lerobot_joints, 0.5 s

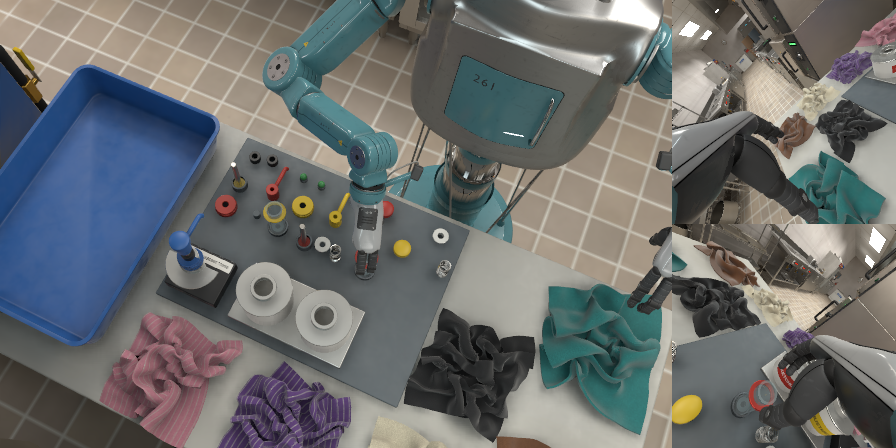R joints 49 35 -53 117 34 -85 44, 468 -121 1048, 0 0 -100, 96 30 0, 60, tips 15 9 124, 24 84 125, 6 84 125. L joints 85 80 -54 134 79 -89 52, 381 318 1244, 0 0 -100, -100 0 0, 96, tips 15 12 123, 21 -106 124, 4 -106 125. Torso joints 424. Base. Camera 868 -6 2198, -34 -16 -93, -43 90 0
{"right_j1.pos": 48.9, "right_j2.pos": 35.2, "right_j3.pos": -53.0, "right_j4.pos": 117.3, "right_j5.pos": 34.3, "right_j6.pos": -84.7, "right_j7.pos": 43.8, "right_grip.pos": 63, "right_thumb_x.pos": 15.3, "right_thumb_y.pos": 9.1, "right_thumb_z.pos": 124.4, "right_index_x.pos": 24.2, "right_index_y.pos": 84.5, "right_index_z.pos": 125.1, "right_middle_x.pos": 6.2, "right_middle_y.pos": 84.4, "right_middle_z.pos": 124.7, "left_j1.pos": 85.3, "left_j2.pos": 80.3, "left_j3.pos": -54.1, "left_j4.pos": 134.1, "left_j5.pos": 79.3, "left_j6.pos": -88.8, "left_j7.pos": 51.7, "left_grip.pos": 100, "left_thumb_x.pos": 15.2, "left_thumb_y.pos": 12.0, "left_thumb_z.pos": 123.1, "left_index_x.pos": 21.2, "left_index_y.pos": -105.7, "left_index_z.pos": 124.2, "left_middle_x.pos": 4.1, "left_middle_y.pos": -106.2, "left_middle_z.pos": 125.3, "t1.pos": 423.7, "forward.pos": 0.0, "left.pos": 0.0, "turn_left.pos": 0.0}

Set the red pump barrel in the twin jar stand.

{"right_j1.pos": 47.4, "right_j2.pos": 35.4, "right_j3.pos": -53.6, "right_j4.pos": 116.7, "right_j5.pos": 33.0, "right_j6.pos": -83.0, "right_j7.pos": 43.7, "right_grip.pos": 57, "right_thumb_x.pos": 15.3, "right_thumb_y.pos": 13.1, "right_thumb_z.pos": 124.4, "right_index_x.pos": 24.2, "right_index_y.pos": 80.5, "right_index_z.pos": 125.1, "right_middle_x.pos": 6.2, "right_middle_y.pos": 80.9, "right_middle_z.pos": 124.7, "left_j1.pos": 85.3, "left_j2.pos": 80.3, "left_j3.pos": -54.1, "left_j4.pos": 134.1, "left_j5.pos": 79.3, "left_j6.pos": -88.8, "left_j7.pos": 51.7, "left_grip.pos": 100, "left_thumb_x.pos": 15.2, "left_thumb_y.pos": 12.0, "left_thumb_z.pos": 123.1, "left_index_x.pos": 21.2, "left_index_y.pos": -105.7, "left_index_z.pos": 124.2, "left_middle_x.pos": 4.1, "left_middle_y.pos": -106.2, "left_middle_z.pos": 125.3, "t1.pos": 423.7, "forward.pos": 0.0, "left.pos": 0.0, "turn_left.pos": 0.0}
